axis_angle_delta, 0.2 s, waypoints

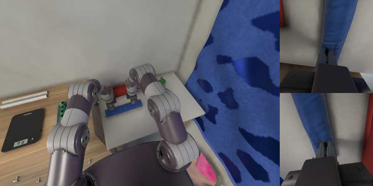R 520 -152 40, -1 0 -100, 100 -2 -1, 9. L 520 16 41, 1 0 -100, -100 3 -1, 9. Base. Head -20 52. Camera 14 -26 825, 58 -21 -79, -34 -94 0

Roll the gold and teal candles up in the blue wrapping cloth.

right position: 0.2 0.0 -0.1; rotation: 0.16 -0.99 0.05 0.1; gripper: 0.9
left position: 0.2 0.0 0.0; rotation: -0.02 -1.00 0.00 0.1; gripper: 1.0
base: 0.0 0.0 0.0
